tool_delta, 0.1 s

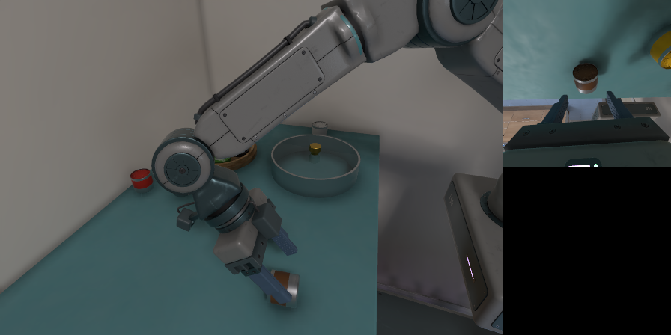R 33 360 259, 55 82 -13, 23 0 97, 72. Base. Camera 1294, -3 55 83, 100 5 0

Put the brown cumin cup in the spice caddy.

R501500492500488500500
